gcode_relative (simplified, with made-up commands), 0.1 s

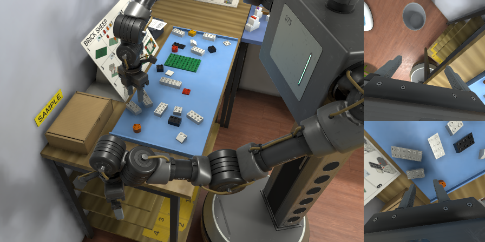R 555 -249 118, 0 0 -100, -63 78 0, 45. L 638 163 112, 0 0 -100, 0 -100 0, 110. Base. Camera 562 614 927, -14 -65 -75, -98 18 3

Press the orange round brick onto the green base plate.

T1 G91 G1 X0.8 Y9.7 Z-4.2 A0.0 B-0.2 C4.2 S45.3
